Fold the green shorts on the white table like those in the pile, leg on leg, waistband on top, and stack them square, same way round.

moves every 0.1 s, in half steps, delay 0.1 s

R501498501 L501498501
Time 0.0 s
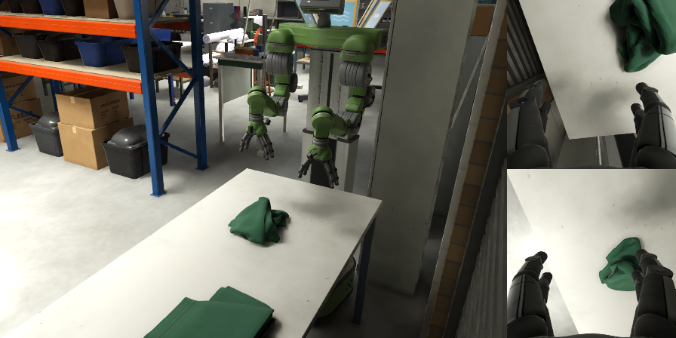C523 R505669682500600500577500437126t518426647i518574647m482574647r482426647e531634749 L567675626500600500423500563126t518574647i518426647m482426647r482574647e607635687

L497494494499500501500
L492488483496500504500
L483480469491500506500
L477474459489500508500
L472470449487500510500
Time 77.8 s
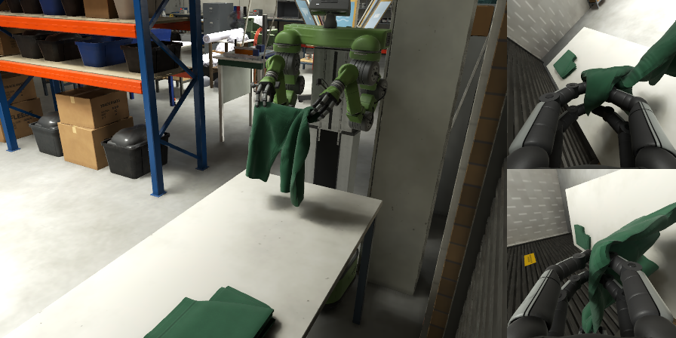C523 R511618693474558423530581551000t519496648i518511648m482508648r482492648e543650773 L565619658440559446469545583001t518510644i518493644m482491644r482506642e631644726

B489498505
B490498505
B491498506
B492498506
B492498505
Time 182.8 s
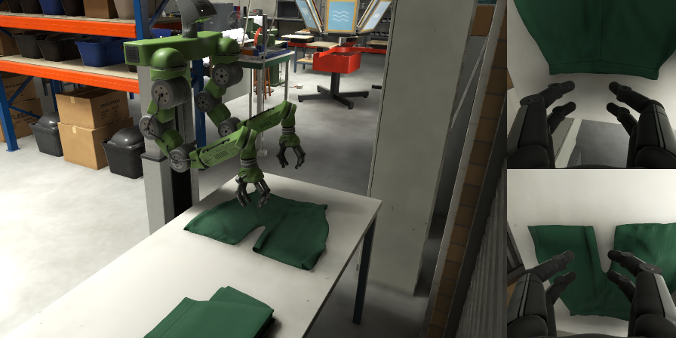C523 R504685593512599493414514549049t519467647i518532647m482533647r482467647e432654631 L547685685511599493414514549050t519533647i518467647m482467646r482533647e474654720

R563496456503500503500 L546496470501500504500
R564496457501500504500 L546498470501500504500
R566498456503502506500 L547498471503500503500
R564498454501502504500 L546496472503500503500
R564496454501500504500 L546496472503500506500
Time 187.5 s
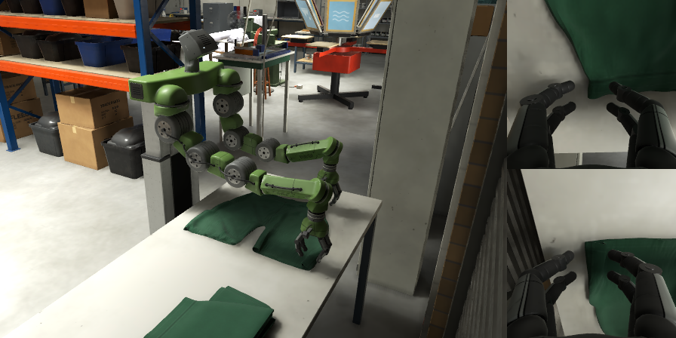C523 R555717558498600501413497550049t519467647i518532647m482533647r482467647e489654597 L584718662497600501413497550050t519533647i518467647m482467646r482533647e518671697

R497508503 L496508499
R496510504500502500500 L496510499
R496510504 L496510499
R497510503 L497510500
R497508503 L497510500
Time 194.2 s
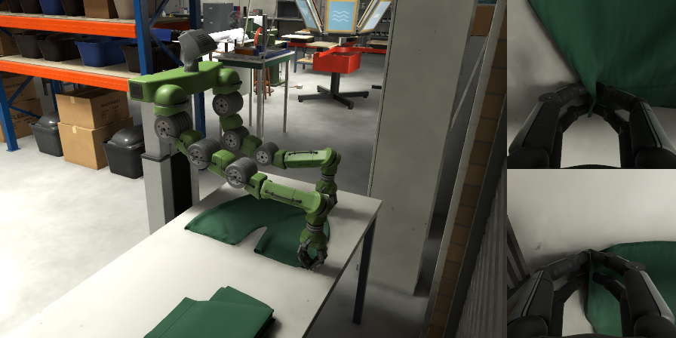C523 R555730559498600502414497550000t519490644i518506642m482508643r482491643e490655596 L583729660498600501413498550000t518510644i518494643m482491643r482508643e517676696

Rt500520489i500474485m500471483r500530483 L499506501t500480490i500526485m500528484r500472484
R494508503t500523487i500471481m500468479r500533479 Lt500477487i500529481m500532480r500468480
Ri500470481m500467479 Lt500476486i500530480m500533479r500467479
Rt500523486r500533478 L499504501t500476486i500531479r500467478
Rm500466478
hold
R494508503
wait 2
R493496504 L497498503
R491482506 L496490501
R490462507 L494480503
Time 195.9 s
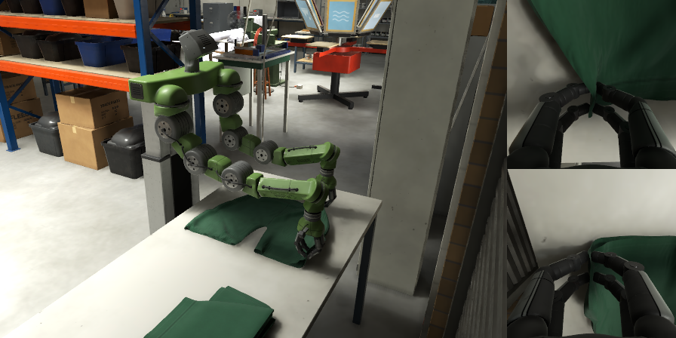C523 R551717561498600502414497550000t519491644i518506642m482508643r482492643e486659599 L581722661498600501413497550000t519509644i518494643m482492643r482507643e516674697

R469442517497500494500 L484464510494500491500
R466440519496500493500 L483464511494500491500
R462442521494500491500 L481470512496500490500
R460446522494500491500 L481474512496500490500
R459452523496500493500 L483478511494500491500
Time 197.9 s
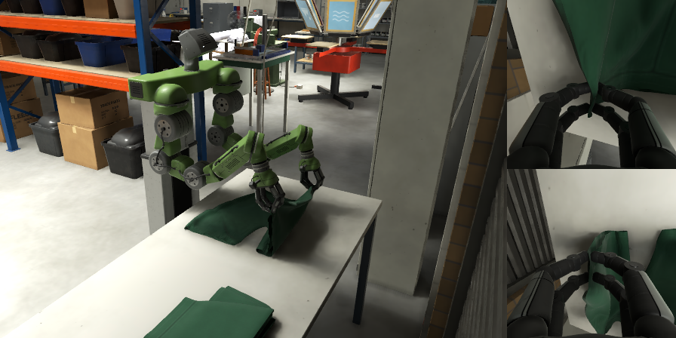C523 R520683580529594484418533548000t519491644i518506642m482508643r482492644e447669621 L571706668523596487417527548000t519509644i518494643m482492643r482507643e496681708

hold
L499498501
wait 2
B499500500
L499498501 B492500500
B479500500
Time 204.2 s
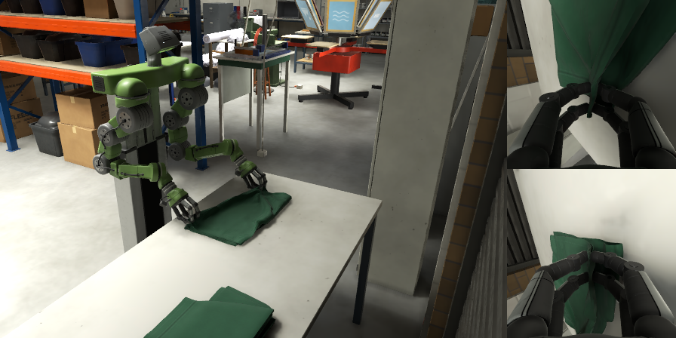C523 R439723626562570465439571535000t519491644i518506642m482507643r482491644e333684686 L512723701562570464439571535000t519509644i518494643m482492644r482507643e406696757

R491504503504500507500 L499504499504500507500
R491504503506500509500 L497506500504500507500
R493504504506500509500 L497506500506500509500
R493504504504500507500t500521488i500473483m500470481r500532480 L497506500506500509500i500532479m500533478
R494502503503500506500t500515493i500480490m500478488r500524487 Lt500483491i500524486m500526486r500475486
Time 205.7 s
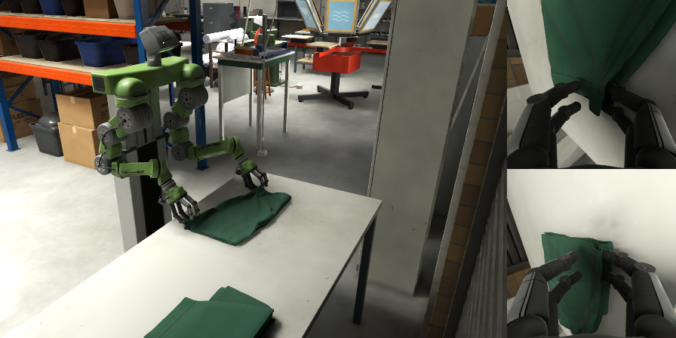C523 R435722627556577468434564538033t518476646i518524647m482524647r482476647e335684686 L511723702556576468434565538033t519525647i518475647m482476647r482524647e409696755

hold
R490500507t500498500i500501500m500502500r500499500 L489498505t500502500i500499500m500498500r500502500
R480498511501500504500t500497500i500503500m500503500r500497500 L477496511500500503500t500503500i500498500m500497500r500503500
R473496515503500506500 L473494515i500497500
R474494514503500506500t500498500i500503500m500502500 L474494514501498504500t500502500m500498500r500502500
R477490514505498511500t500497500i500503500m500503500r500497500 L479488512504496510500t500503500i500497500m500497500r500503500
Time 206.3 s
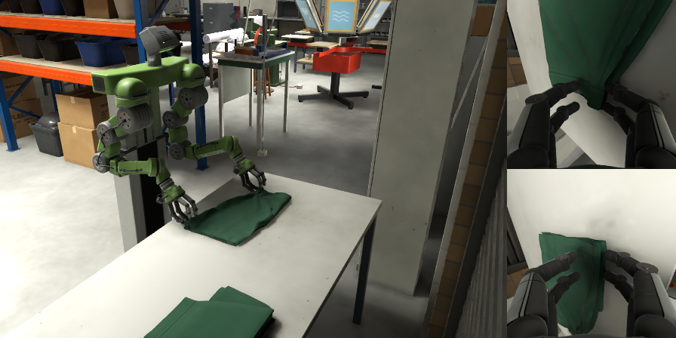C523 R432722629554578469432562539039t518473646i518527647m482527647r482473647e332682687 L507722704555577468433564538038t519527647i518473647m482473647r482527647e406694757

R481482510508498517500 L480480511507496516500
R487474507510498521500t500497500i500503500m500504500r500496500 L484474507507494518500t500504500i500496500m500496500r500504500
R493470504510498521500t500498500 L486472503505492520500t500502500i500497500
R499468501508494520500t500496500i500504500m500504500r500496500 L489468497505492520500t500503500i500496500m500496500r500504500
R504466499507490518500t500498500i500503500m500502500r500498500e557526470 L493464496504490518500
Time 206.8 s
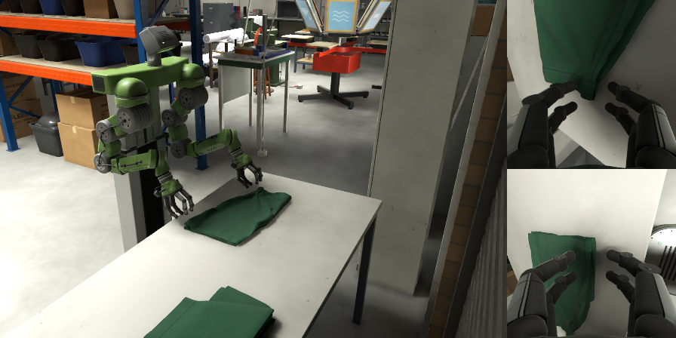C523 R427718632544586474425551541045t518469646i518530647m482531647r482469647e336683685 L502718706548584473425555538046t519531647i518470647m482470647r482530647e409692755

R511460497504488516500t500496500i500504500m500504500r500496500 L496460493503486517500t500504500i500496500m500496500r500504500
R520458497501486513500e560522458 L497458489501484516500t500502500m500498500r500502500e544490479
R528456495498482513500t500496500i500504500m500504500r500496500 L497456486500484514500t500504500i500496500m500496500r500504500
R538450494498482513500t500498500 L499450484500484514500t500502500
R545446492500484511500t500496500i500504500m500504500r500496500 L500446483500484514500t500504500i500496500m500496500r500504500
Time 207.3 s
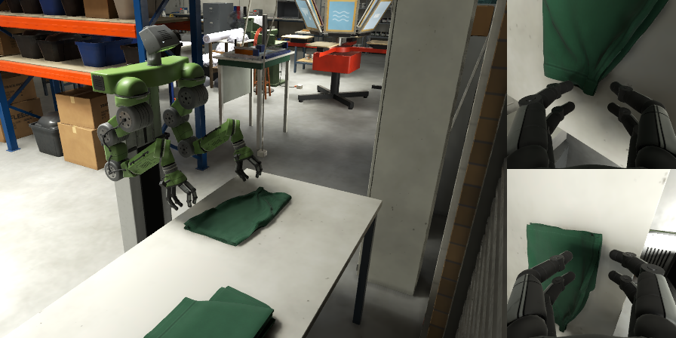C523 R430708632534592481414539534054t518465646i518535647m482535647r482465647e351687675 L500708704537591480414542530054t519535647i518465647m482465647r482535647e420688750

R552442491498484510500t500498500 L502440482500482514500t500502500i500498500
R561436488498482510500t500496500i500504500m500504500r500496500 L503438477500482514500t500504500i500496500m500496500r500504500
R562438487500484508500 L505440476500484514500
R541458491500490506500e554470475 L504460485e529468481
R514482497
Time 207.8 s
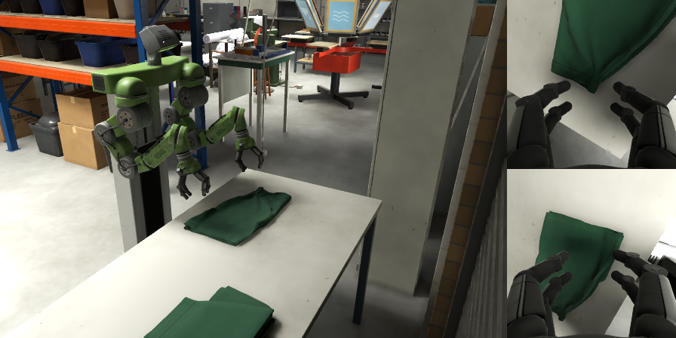C523 R443694629526595485406529520063t518460646i518539647m482540647r482460647e371676664 L500694699528595485406530516063t519539647i518461647m482461647r482539647e431675744

L500496500
hold
hold
hold
hold
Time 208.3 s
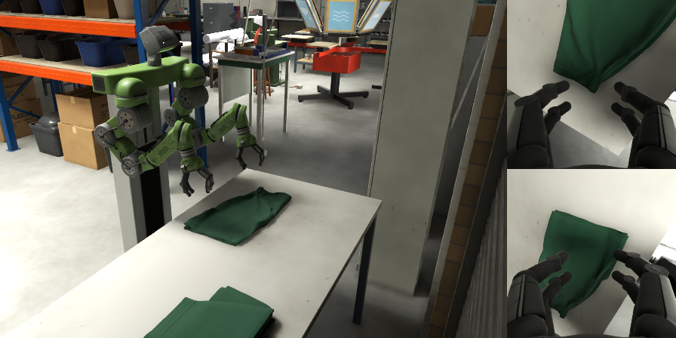C523 R446690628525596485405528517066t518459646i518541647m482541647r482459647e374675662 L501690698526595486405528513066t519541647i518459647m482459647r482541646e432674743

R500496500 L499496501
R500484500e500486500 L499484501e500486500
R499468501e500468500 L497468500e500468500
R499452501e499454501 L497452500e500454500
R499444501e500446500 L499444501e501446499
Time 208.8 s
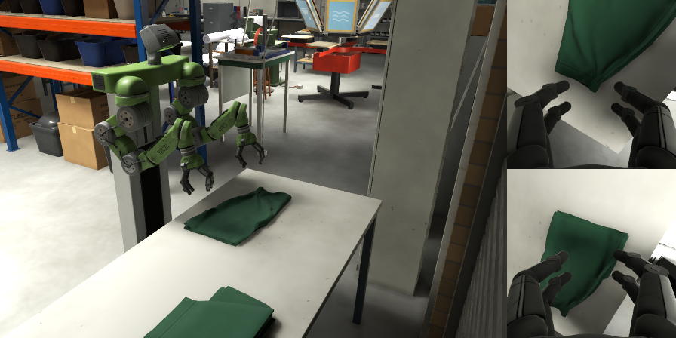C523 R447688628525596485405528517066t518459646i518541647m482541647r482459647e374672662 L501688698526595486405528513066t519541647i518459647m482459647r482541646e432671743

R497446500e500450500 L499446501e501448499
R499452501e500456500 L500452500e500454500
R500456500e500458500 L500456500e500456500
R500454500e500456500 L499454501e500456500
R499458499e499458501 L499460501e500460500
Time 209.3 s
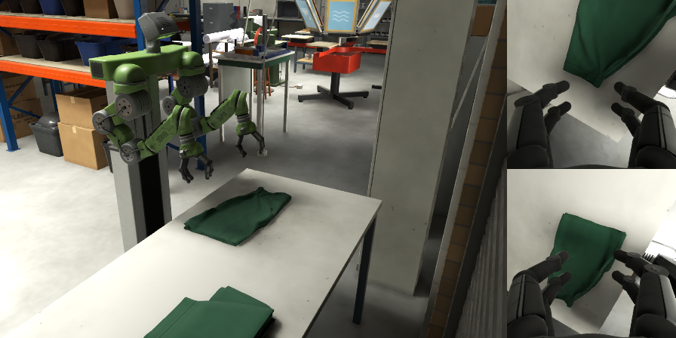C523 R446675628525596485405528517066t518459646i518541647m482541647r482459647e374659662 L501675698526595486405528513066t519541647i518459647m482459647r482541646e433658743

R499472501e496470501 L499472501e496470501
Le499486501
Re497498500 Le499496501
hold
hold
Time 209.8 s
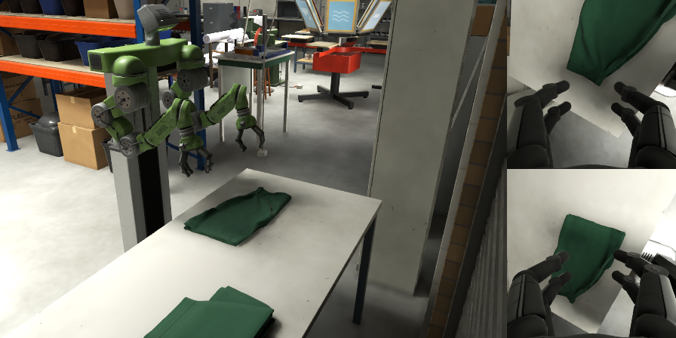C523 R447668628525596485405528517066t518459646i518541647m482541647r482459647e374653662 L501668698526595486405528513066t519541647i518459647m482459647r482541646e432652743

hold
B500499501
B500497507
B501493518
B503488531
B505483542
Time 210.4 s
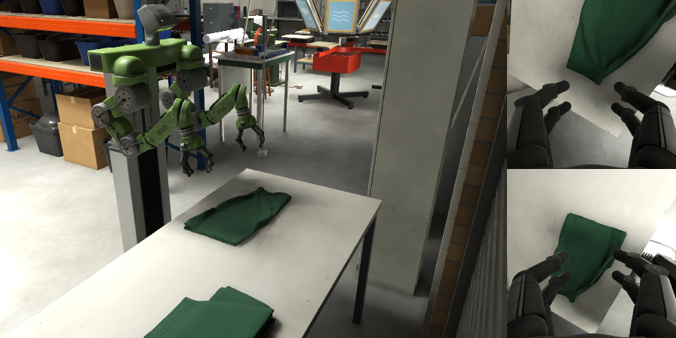C523 R447668629525596486405528516066t518459646i518541647m482541647r482459647e374653661 L501668699526595486405528512066t519541647i518459647m482459647r482541646e431651743

B505479552
B506475560
B507472567
B508470574
L499500499 B509469579
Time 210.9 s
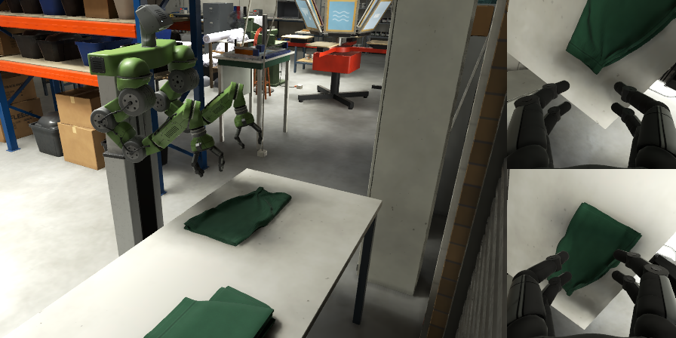C523 R460667631528596491404528497066t518459646i518541647m482541647r482459647e382653648 L498668710529595491404528493066t519541647i518459647m482459647r482541646e422651739

B509468581
B509467581
B509467581
B509468579
B508470574
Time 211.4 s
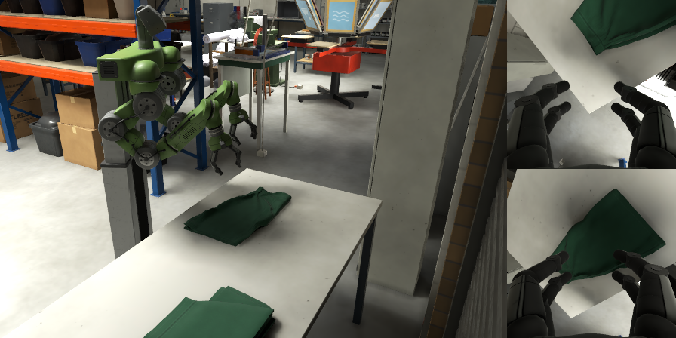C523 R478668638529596499409528469066t518459646i518541647m482541647r482459647e398653632 L491668725530595500410528465066t519541647i518459647m482459647r482541646e409651731

B507473568
B506476560
R499498501 B505480551
B504483541
B503488530
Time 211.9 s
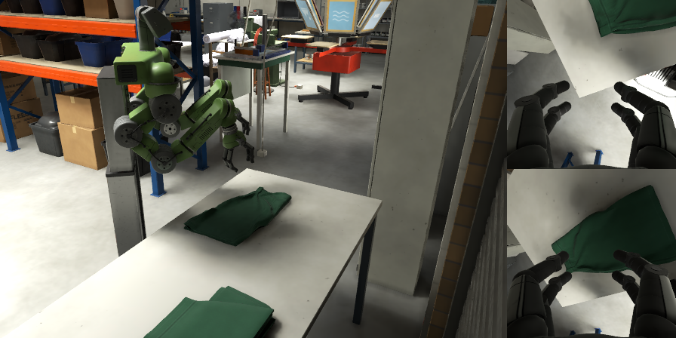C523 R489668647529596506418528450066t518459646i518541647m482541647r482459647e414653623 L483668735529595507420528447066t519541647i518459647m482459647r482541646e401651722

B502492519
hold
hold
hold
hold
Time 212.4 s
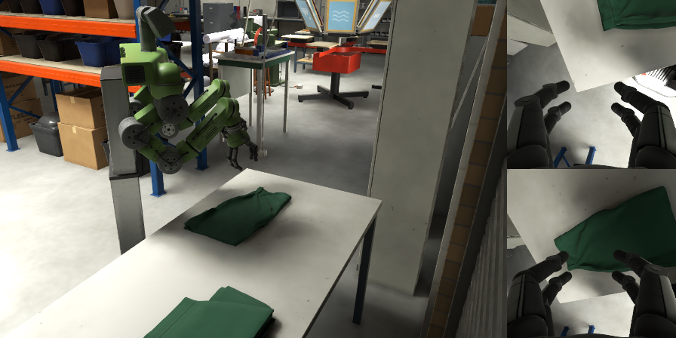C523 R493668651528596508422528443066t518459646i518541647m482541647r482459647e418653622 L480668738528595509425528441066t519541647i518459647m482459647r482541646e400651720

hold
hold
R504502501 L501500496500506500500
R510504504499498501500 L503504494503512500500
R515508507500496503500 L506506494504518501500
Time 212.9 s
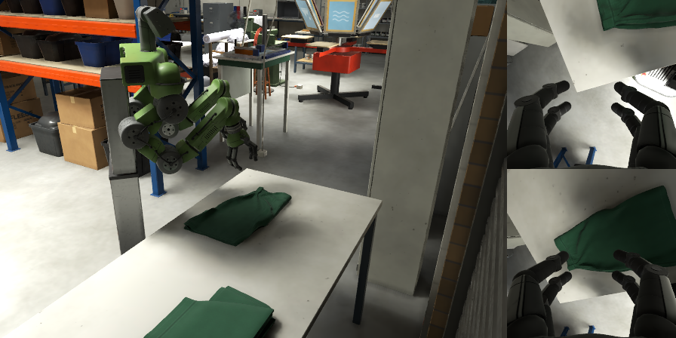C523 R493668651528596508422528444066t518459646i518541647m482541647r482459647e418653622 L480668738529595508424528442066t519541647i518459647m482459647r482541646e400651720

R518510510500496503500t500501500i500498500m500498500r500502500 L509506492504524501500t500499500i500502500m500502500r500498500e510512502
R522512512500496503500i500499500m500499500r500501500e513502504 L510508490504528501500i500501500m500501500r500499500e513518502
R524512513500494503500 L509510489506530500500
R527512513499494504500 L509510489506532500500
R525514512t500501500i500499500m500499500r500501500 L510512487504532501500t500499500i500501500m500501500r500499500
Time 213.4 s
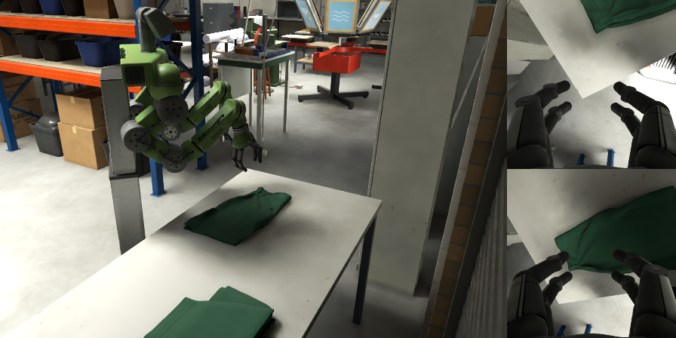C523 R499671654525596509424525440064t518460646i518540647m482540647r482460647e423652624 L482670736529595506413529461064t519540647i518460647m482460647r482540647e403655720

R524512513500496503500 L511512489504530501500
R524514513500494503500 L510512487506530500500e506502500
R524514513500494503500 L510510487506532500500e501498499
R521514513500494503500i500499500m500499500r500501500 L510512487507532502500t500499500i500501500m500501500r500499500e503498500
R521514513500494503500t500501500 L510514487506530500500
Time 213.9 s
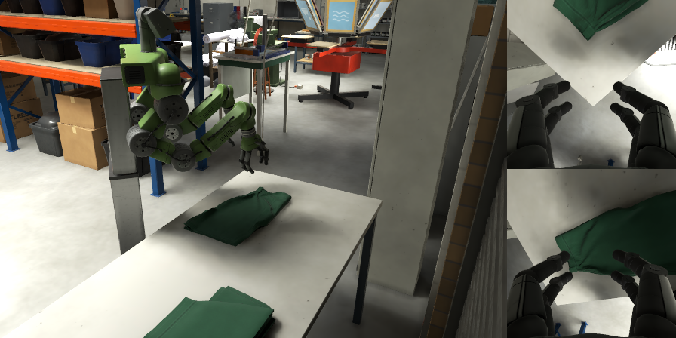C523 R506675657521597509426521437063t518461646i518539647m482539647r482461647e431652627 L486673732529596502405529489063t519539647i518461647m482461647r482539647e404656720

R521514513500496503500 L512514486504530501500m500501500
R522514514500496503500 L512512486504532501500
R522514514500494503500i500499500m500499500r500501500 L510514487506532500500t500499500i500501500m500501500r500499500
R521516513500494503500t500501500 L510514487506532500500
R520514512499496501500 L510514487504530501500m500501500
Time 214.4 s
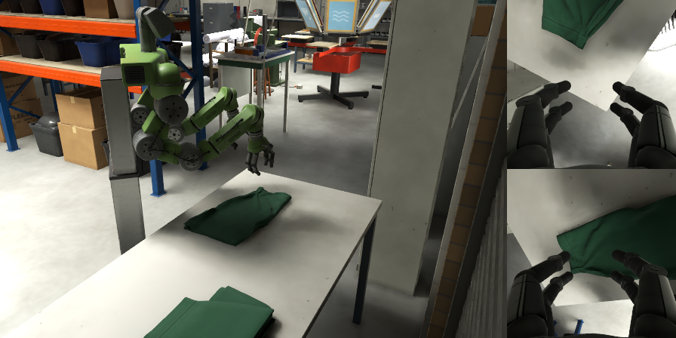C523 R512679661517598509428519433061t518461646i518539647m482539647r482461647e438653630 L489677729528596499406528518061t519539647i518461647m482462647r482539647e407658720

R521516513499496501500t500505500i500493499m500493499r500507499 L512514486504530501500r500499500
R520516514500494503500t500501500i500499500m500499500r500501500 L513516487506530500500t500499500i500501500m500501500
R520516514500494503500 L513514487506532500500r500499500
R520516514500496503500t500499500i500502500m500502500r500498500 L513514487506532500500
R520514514500496503500m500501500 L512516486506530500500t500499500i500501500m500501500r500499500
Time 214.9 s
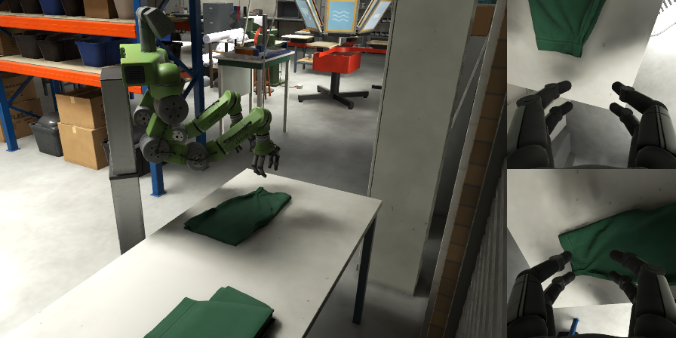C523 R518683665513599509431516429056t518464647i518536647m482536647r482464647e444654633 L493681726527596496414526544059t519537647i518462647m482462647r482538647e410661721

R520516514499494504500 L512516486506530503500
R520516514499494504500 L513514485504532501500t500496499i500506499m500506499r500494499
R518516516500496503500t500501500i500499500m500499500r500501500 L513516485506532500500t500499500i500501500m500501500r500499500
R517516514500496503500 L514518486506530500500
R517516514500494503500 L514516486506530500500
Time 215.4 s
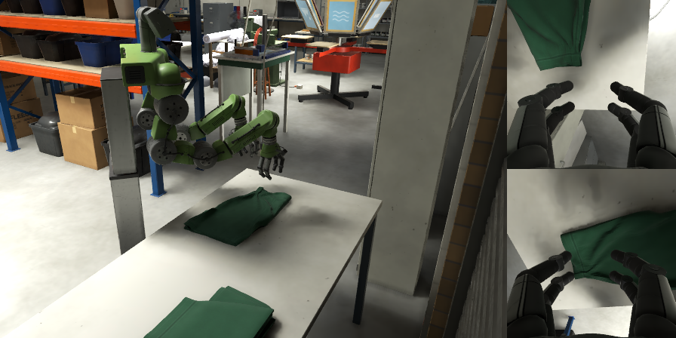C523 R523688669509599508434512426057t518463647i518537646m482537646r482463646e451653636 L496686722524597493430522568053t519535646i518466646m482466646r482534646e414663720

R517516514500494503500 L513516485506530500500
R515518516500494503500 L512518486504532501500i500501500m500501500r500499500
R515518516500496503500 L512518486504532501500i500501500m500501500r500499500
R517518514500496503500i500499500m500499500r500501500 L514518486506532500500
R517518514500494503500t500501500 L516518485506530500500
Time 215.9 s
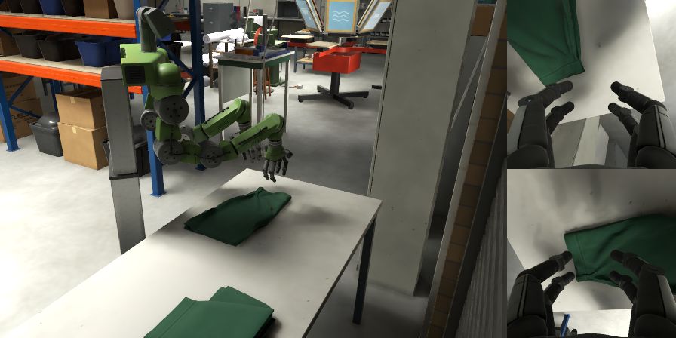C523 R528693673505600508437509423056t518464647i518536647m482536647r482464647e457654639 L500691718520598492452517586055t519536647i518464647m482465647r482535647e419665720

R517518514500494503500 L514520483506530500500t500499500i500501500m500501500r500499500
R515518516500494503500 L513520485506530500500
R515518516499494501500i500499500m500499500r500501500 L514520486506532500500i500501500m500501500r500499500
R514520517500496503500 L516520485506532503500t500499500
R515520516500496503500 L514522483506530503500
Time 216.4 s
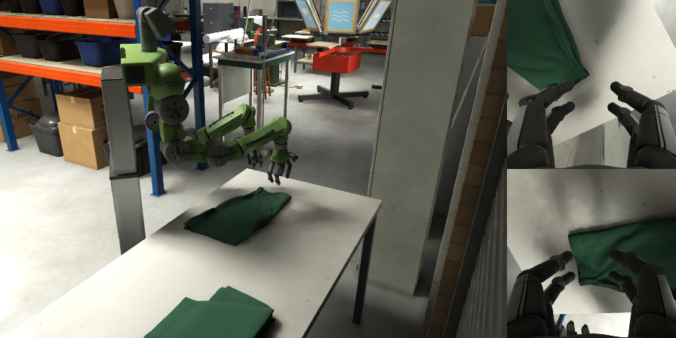C523 R532698677502600508440507420054t518465647i518535647m482535647r482465647e463653642 L504696715518598491475513596054t519535647i518465647m482465647r482535647e423667719

R517520514500494503500 L514522483506530500500
R515520516500494503500 L514522483506530500500t500499500i500502500m500502500r500498500
R514520514500496503500t500504499i500494499m500494499r500506499 L516522485506532500500i500501500m500501500r500499500
R514520514499496504500t500501500i500499500m500499500r500501500 L516524485506532500500
R515520516500494503500 L516524485506530500500
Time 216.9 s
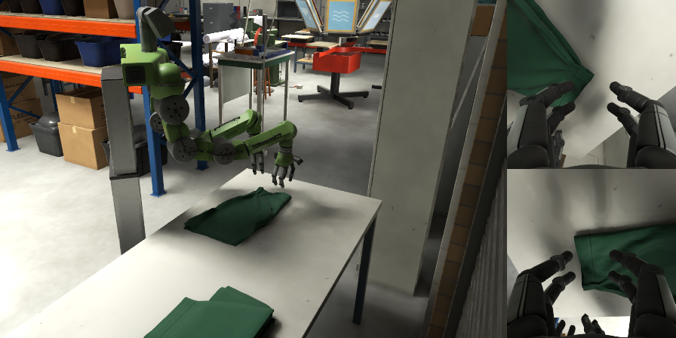C523 R537704681497600507444504417052t518466646i518534646m482534646r482466646e469652645 L509703710513599492506507600052t519534647i518466647m482467647r482534647e428668718

R514520517500494503500t500500501 L516524482504530501500
R512522516500494503500m500501500 L516524482504532501500
R512520516500496503500 L516524485506530500500
R512520516499496501500 L516522485504528499500
R511518514499496501500 L513520485504526499500t500499500
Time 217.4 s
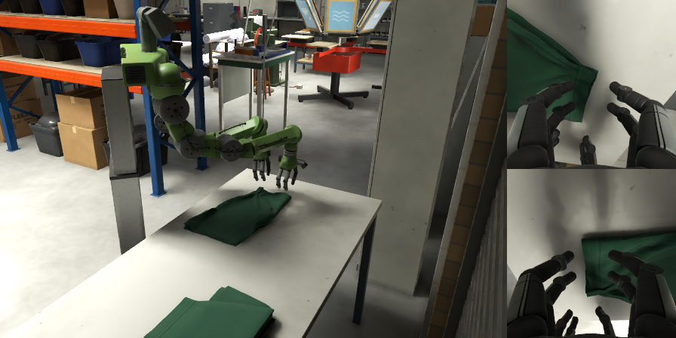C523 R541710686493600506448501415050t518467647i518533647m482533646r482467647e475650649 L514710706510599494534503594052t519534647i518466647m482467647r482534647e433668716

R507514510499496501500 L510516487503522500500
R504510507501496501500 L506512492503516500500
R500504506 L504506496
L499502499
hold
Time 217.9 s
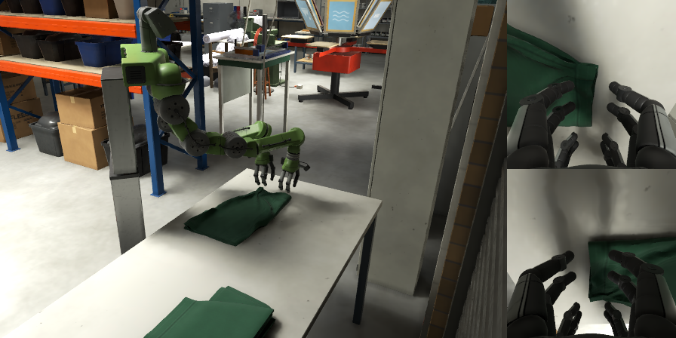C523 R543714688491599505451500413050t518467647i518533647m482534646r482467647e479648651 L517714704508600495549500587051t519533647i518466647m482467647r482534647e436668714

L497498500500502500500
hold
L499498499500500500500
hold
hold
hold
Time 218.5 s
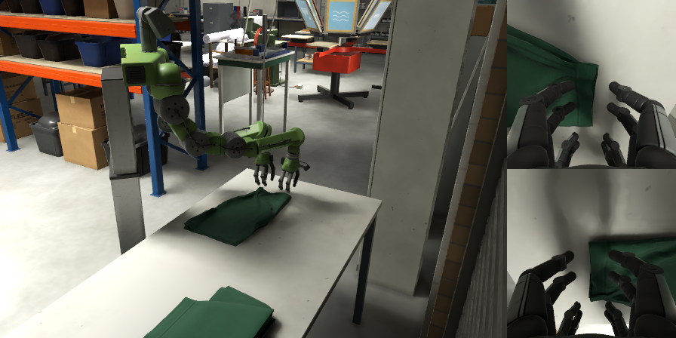C523 R543714688491599505451500413050t518467647i518533647m482534646r482467647e479648651 L517714703508600495549500587051t519533647i518466647m482467647r482534647e436668714

hold
R496498499 L497498500
L496498501
R496498499
L497498500
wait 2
R497500500 L497500500
R496504501497500500500 L497506500499500501500
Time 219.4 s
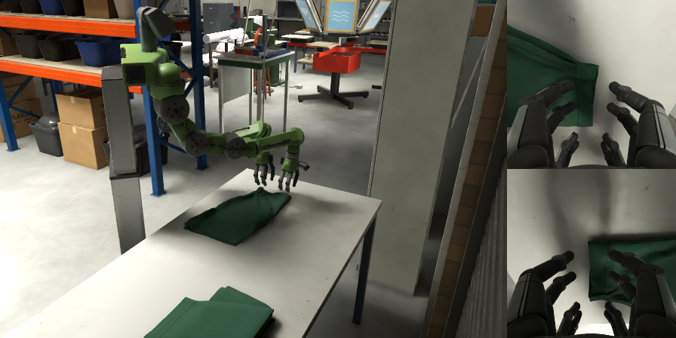C523 R543714688491599505451500413050t518467647i518533647m482534646r482467647e479649651 L516714703508600495549500587051t519533647i518466647m482467647r482534647e436668714

R494508500 L497510500
R494510500494500500500 L500510500497500503500
R494510500 L500508500
R494510503497500500500 L499508499497500503500
R493510501497500500500 L497510500
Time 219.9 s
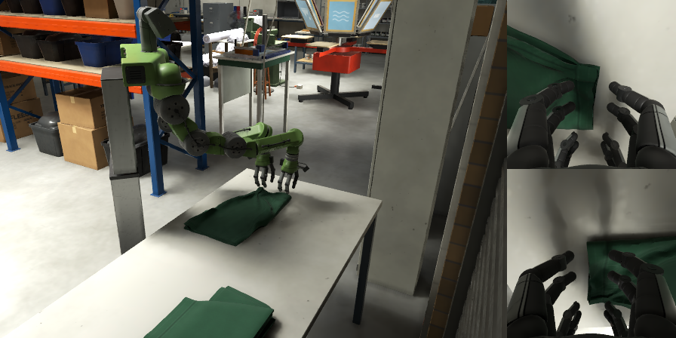C523 R542716688491600502451498413050t518467647i518533647m482534646r482467647e479649652 L516716703507600493549503587051t519533647i518466647m482467647r482534647e437668715

R496510501497500500500 L497510500500500503500
R497510500497500500500 L497510500499500501500
R497510500496500501500 L499510499496500501500
R496510499 L497510500
R497508500499500501500 L497510500499500501500
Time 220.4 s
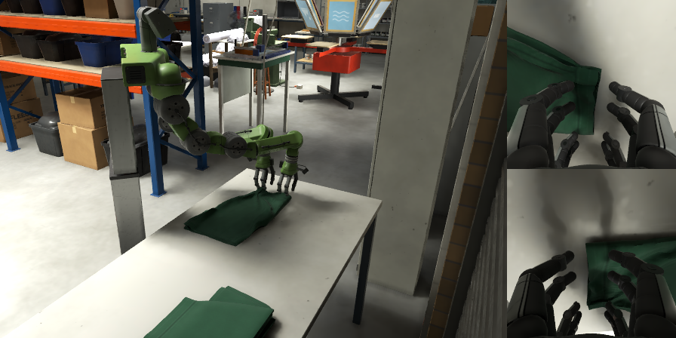C523 R542719689490600499451495413050t518467647i518533647m482534646r482467647e479649653 L516719703504600491549505587051t519533647i518466647m482467647r482534647e437668715

R497510500499500501500 L497512500497500503500
R499508499497500500500 L499510499
R497512497496500501500 L499510499497500500500
R499510499 L497510500497500500500
R497510500499500501500 L499510501
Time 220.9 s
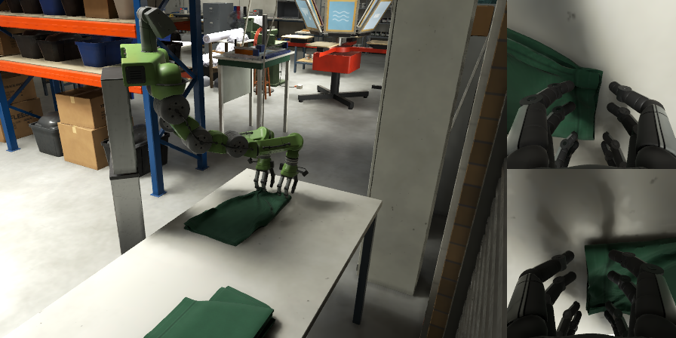C523 R542723688489599497451492413050t518467647i518533647m482534646r482467647e481648655 L516722703503599489549508587051t519533647i518466647m482467647r482534647e438669715

R497510500499500501500 L499510501499500501500
R497508500 L497510500499500501500
R497510500 L497512500
R497510500 L499510499
R499508499 L499508499
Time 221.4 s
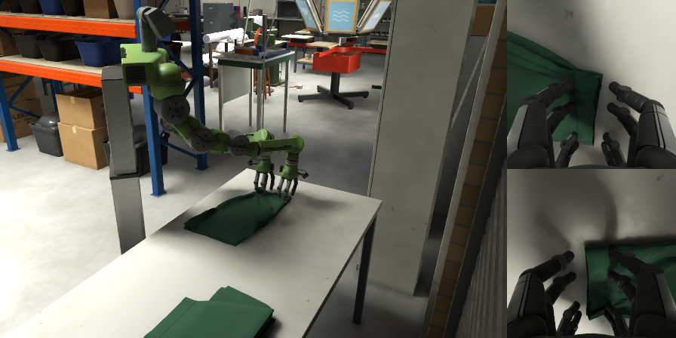C523 R542726689488599496451490413050t518467647i518533647m482534646r482467647e482647655 L516726703502599488549510586051t519533647i518466647m482467647r482534647e438669716

R499506499 L499508499
R497508497i500499500 L497508500i500501500
R496508499 L499506501
R499506499 L499506501
R499506499i500498500 L499506499
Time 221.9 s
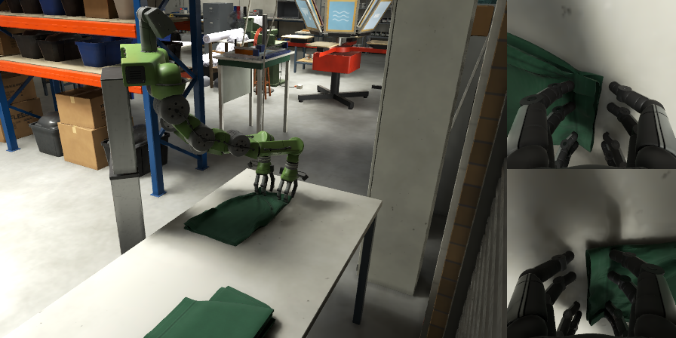C523 R542728688488599496451490413051t518467647i518534647m482534646r482467647e483648656 L516728703502599487549510586051t519533647i518467647m482467647r482534647e438670716

R497510497t500499500m500499500 L499508499i500501499
R496510499499500501500i500498500 L497510500
R499500499500500500500 L500500500
Rt500498500 L499500499
Rt500497500
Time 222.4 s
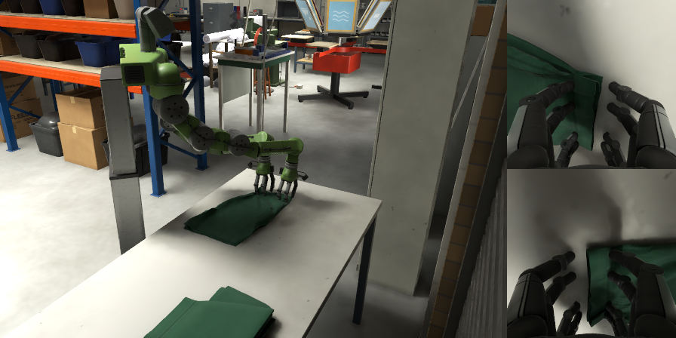C523 R542728689489599496451491413049t518469646i518534647m482533646r482467647e483648656 L516728703502599488549509587050t519532646i518467646m482467647r482534647e438669716

R496498499499500501500
Ri500498500 Lt499501500
L497500500i500500501
Rt500500501
R496502499 L497502500
R496506499t501501500 L496504499
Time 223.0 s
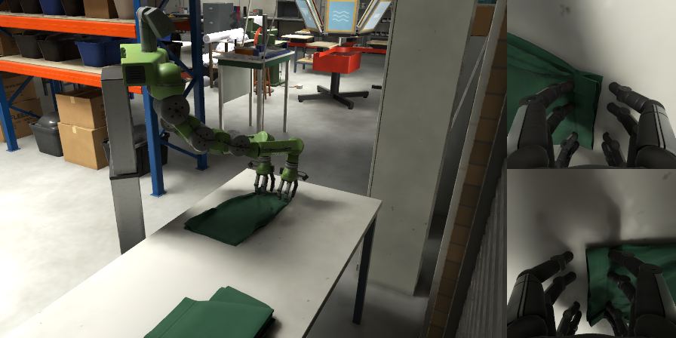C523 R542728689489599495451490413050t518466646i518532647m482533646r482467647e483648656 L516728703502599488549510587050t518533646i518467647m482467647r482534647e438669716

R494510497
L497506500
hold
Rt500500501r500501500 L499506499t501500501i500501500m500501500r500499500
Ri500498500m500498500r500502500 L497508497t501499500i500503499m500503499r500498499
